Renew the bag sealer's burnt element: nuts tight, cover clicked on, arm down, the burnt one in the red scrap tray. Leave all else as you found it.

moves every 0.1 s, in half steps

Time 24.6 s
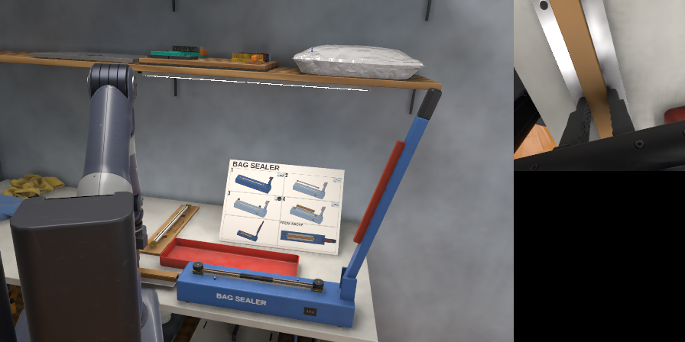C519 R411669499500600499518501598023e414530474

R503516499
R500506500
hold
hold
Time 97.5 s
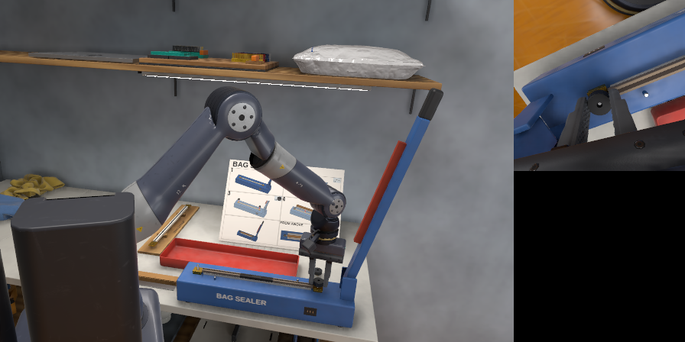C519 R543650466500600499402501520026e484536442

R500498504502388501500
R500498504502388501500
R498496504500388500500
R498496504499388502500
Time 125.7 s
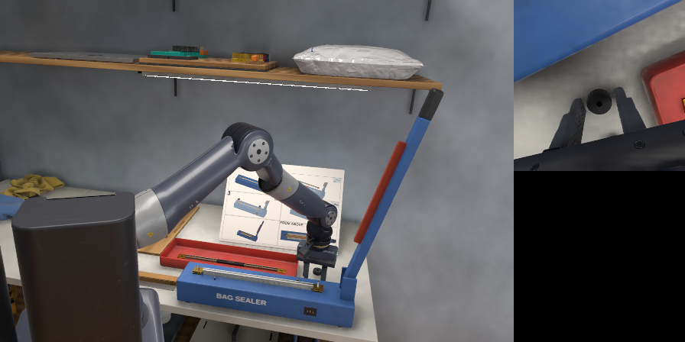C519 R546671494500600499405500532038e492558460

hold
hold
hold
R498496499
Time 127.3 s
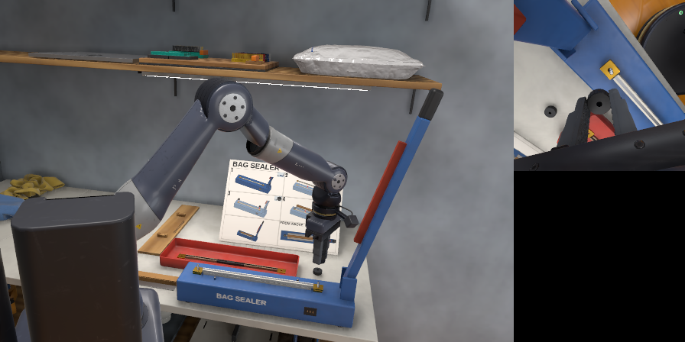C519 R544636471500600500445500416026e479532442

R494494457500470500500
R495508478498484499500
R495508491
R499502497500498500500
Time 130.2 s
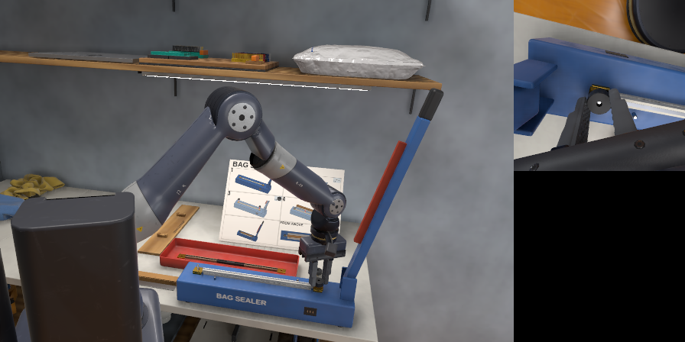C519 R543650466500600500402500478026e484536442

R497502501500612500500
R497502501500614500500
R497502501498612499500
R497502501498614499500
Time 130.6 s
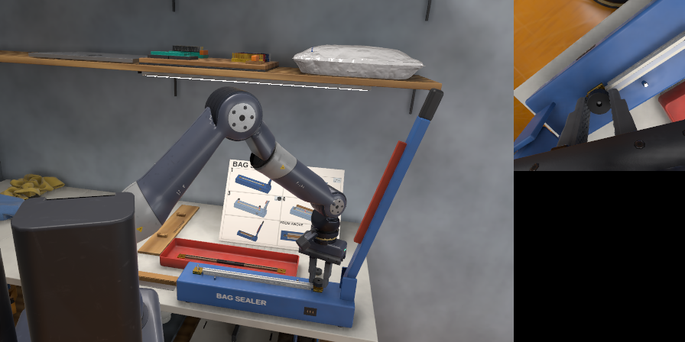C519 R543651466500600500420500560026e484536442

R497500501499614497500
R497500501499612497500
R497500501498614499500
R497500501500612500500
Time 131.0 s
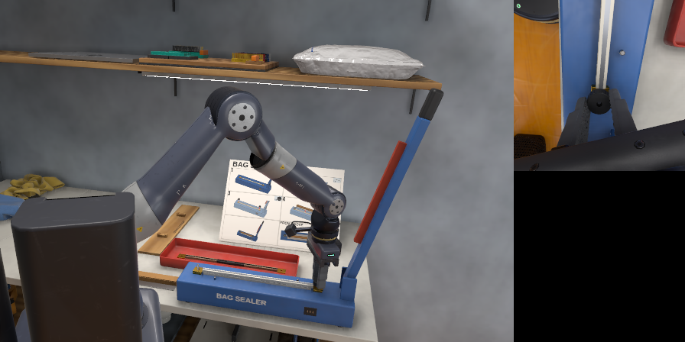C519 R543651466500600500493500600026e484536442

R497500501500612500500
R497500501500612500500
R497500501500614500500
R497500501498612499500
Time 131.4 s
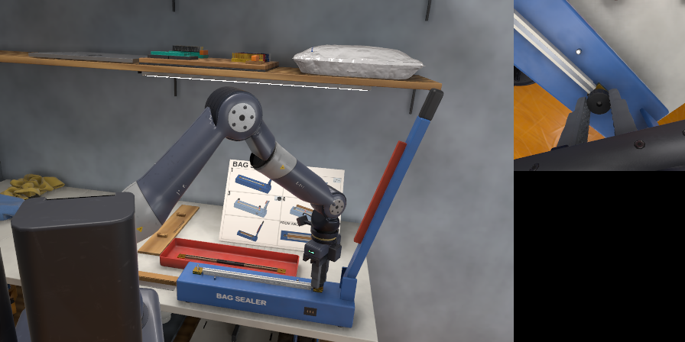C519 R543651466500600500570500571026e484536442

R497500501498612499500
R497500501500614500500
R497500501501612498500
R497500501501612498500
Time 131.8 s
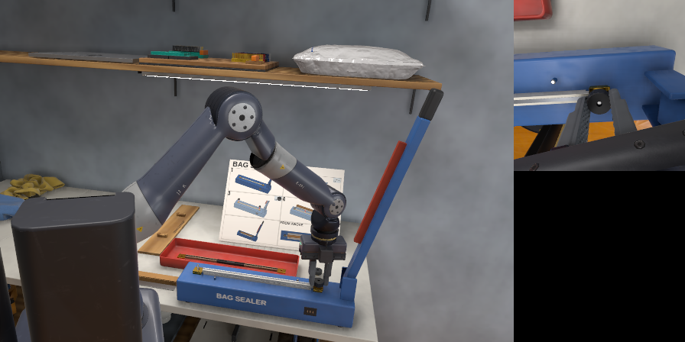C519 R543651466500600500600500494026e484536442

R497498501500614500500
R497498501498612499500
R497498501499604497500
R497498501501564498500
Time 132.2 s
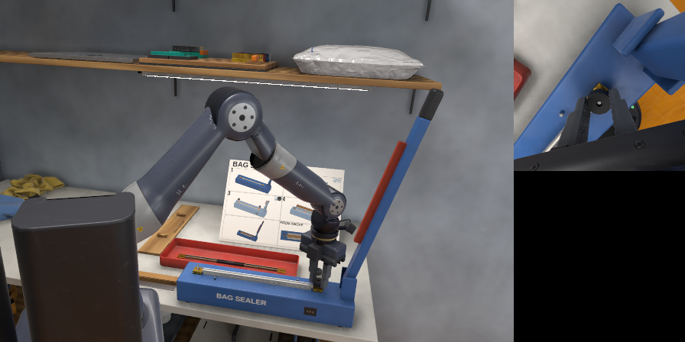C519 R543651466500600500566500425026e484536442

R497498501500522500500
hold
R497498501500500500500
hold
R497498501500500500510
R497498501500500500509
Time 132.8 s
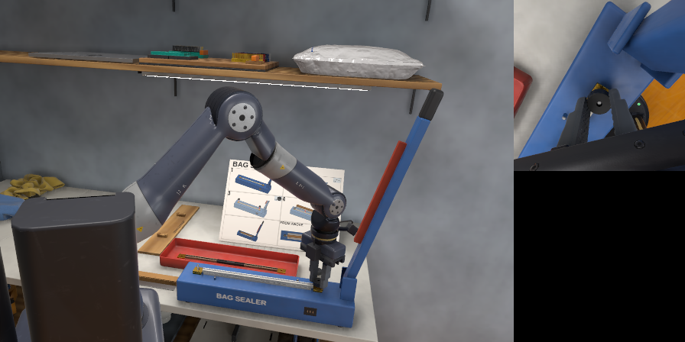C519 R543651466500600500563500422027e484536442

hold
hold
R500498500500492500500
R500498500500452500500
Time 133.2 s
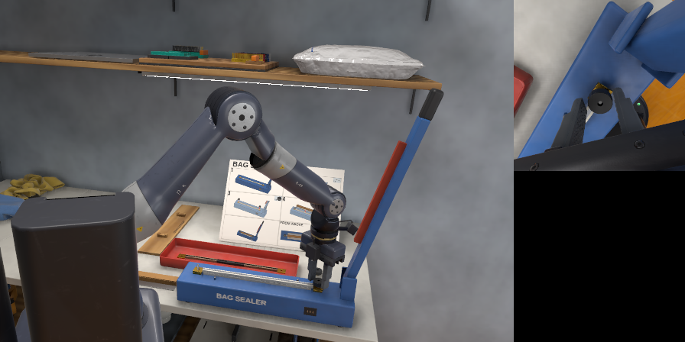C519 R543650466500600500564500424035e484536442

R498500499500410500500
R498500499500392500500
R498500499500388500500
R498498499500386500500
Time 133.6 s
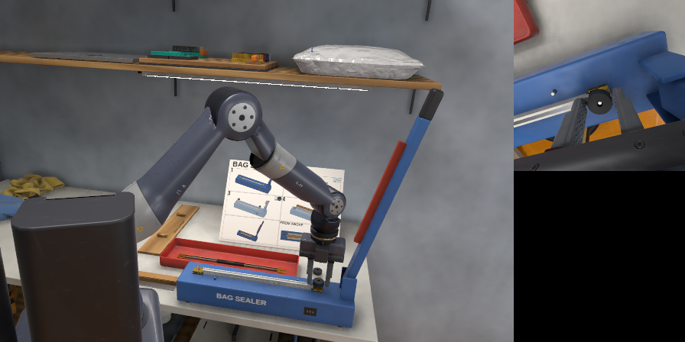C519 R543651466500600499599500488035e484536442

R498498499500386500500
R498498499500388500500
R498500499500388500500
R499500502499388502500
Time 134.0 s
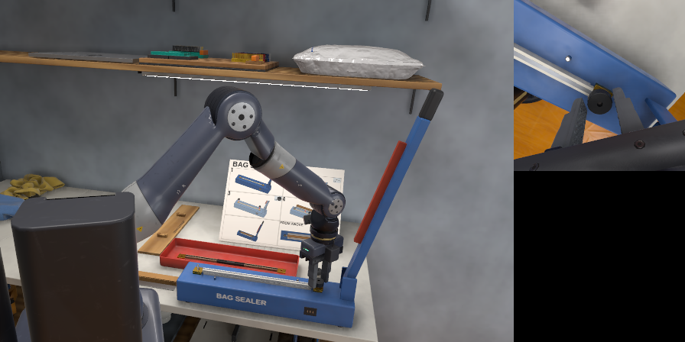C519 R543651466501600499574500568035e484536442

R499498502499388502500
R498498499502388501500
R498498499502388501500
R498500499500388500500
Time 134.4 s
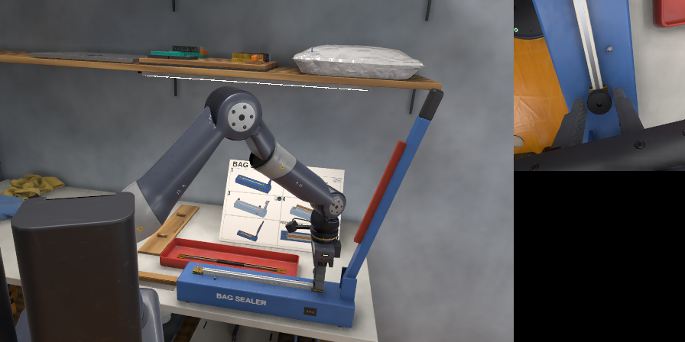C519 R543650466500600500497500600035e484536442

R498500499500388500500
R498498499500388500500
R498498499500388500500
R497500501500386500500
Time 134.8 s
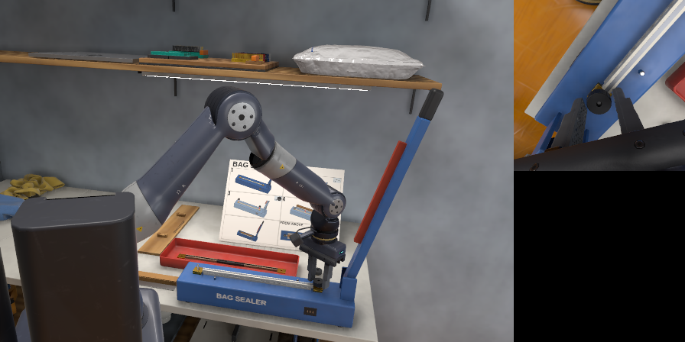C519 R543651466500600500423500564035e484536441

R499500502500388500500
R500498500500388500500
R498498499500388500500
R498498499500388500500
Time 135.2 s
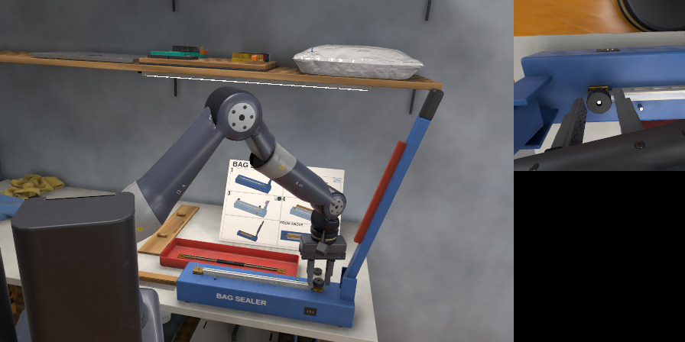C519 R543651466500600500401500483035e484536441

R498498499498388499500
R498500499498388499500
R497500501500396500500
R498500499500436500500
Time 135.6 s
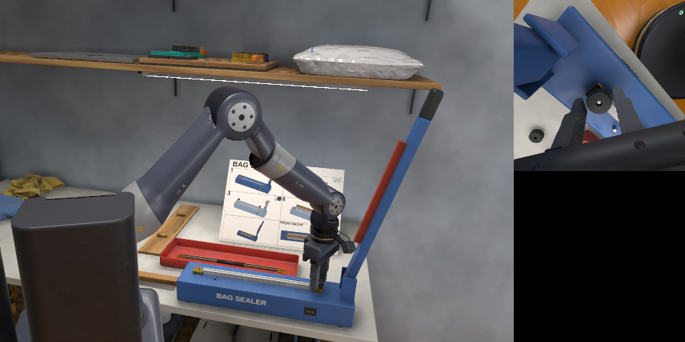C519 R543651466501600499446500416035e484536442

R500498500500478500500
hold
hold
R498500499500500500465
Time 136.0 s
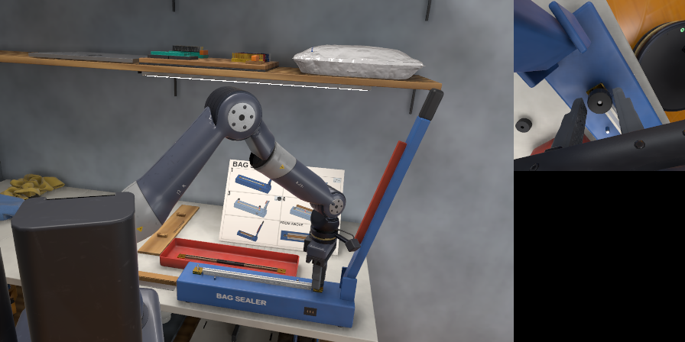C519 R543651466501600499455500411035e484536442

hold
hold
hold
R497498501500508500500
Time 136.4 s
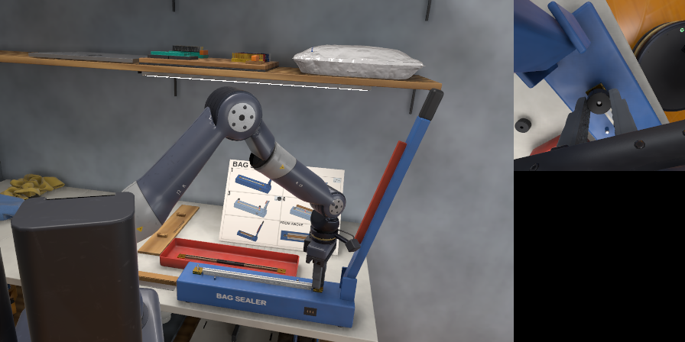C519 R543651466500600499455500411026e484536442

R497498501500548500500
R497498501500590500500
R498498499500608500500
R498498499500612500500
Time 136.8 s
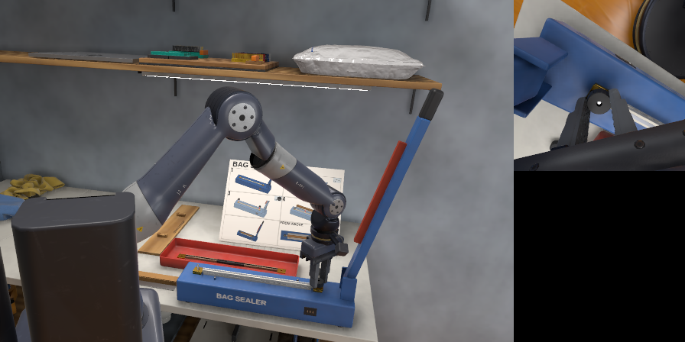C519 R543651466500600499414500449026e484536442

R498498499500612500500
R498498499499612497500
R498498499499614497500
R497498501500612500500
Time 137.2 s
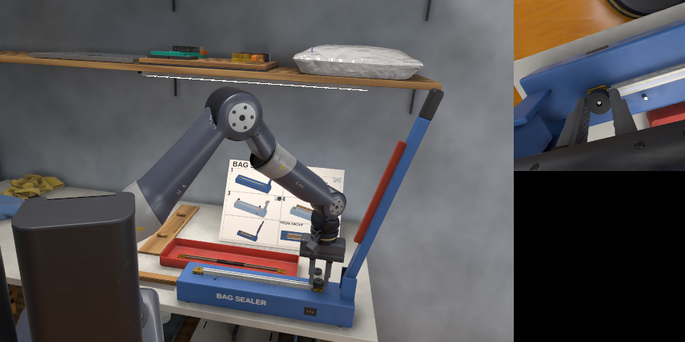C519 R543651466500600500405500532026e484536442

R497498501500612500500
R497498501499612497500
R497498501499612497500
R497498501498612499500
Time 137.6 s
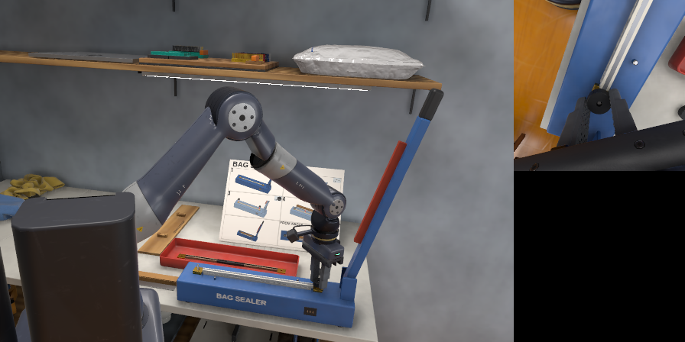C519 R543651466500600500461500592026e484536442

R497498501500612500500
R497498501500612500500
R497498501498612499500
R497498501498614499500
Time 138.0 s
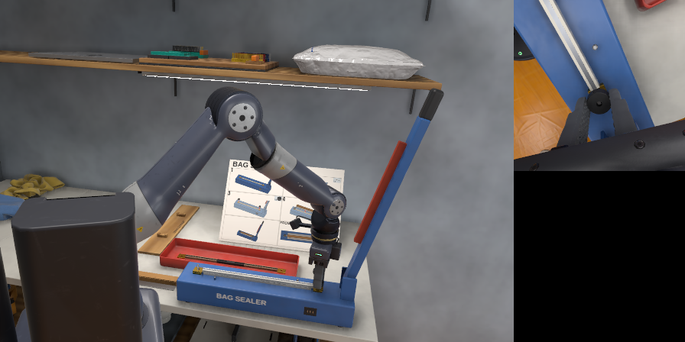C519 R543651466500600500545500590026e484536442

R497498501500612500500
R497498501500612500500
R497498501500612500500
R497498501500612500500
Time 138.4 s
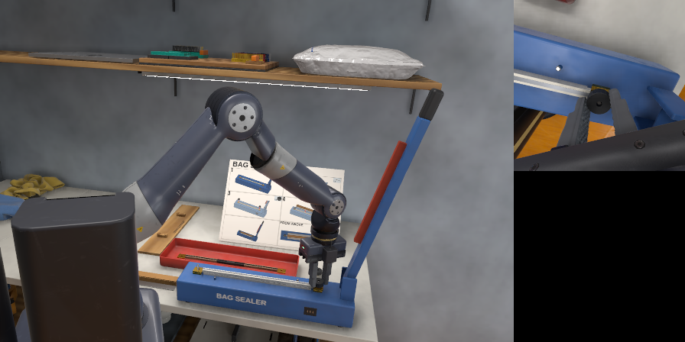C519 R543651466500600500597500525026e484536442

R497498501500612500500
R497498501498612499500
R497498501498612499500
R497498501501604498500
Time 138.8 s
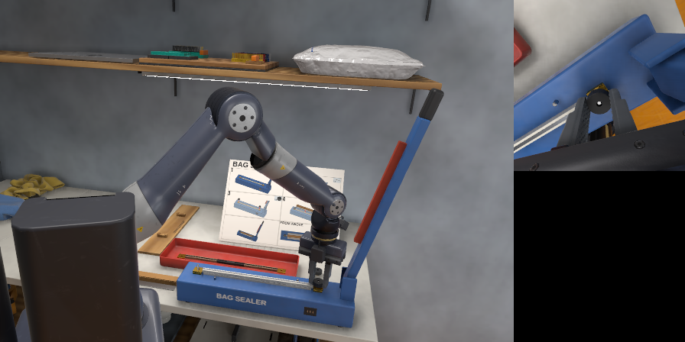C519 R543651466500600499583500444026e484536442

R497498501501566498500
hold
R499498502498504499500
hold
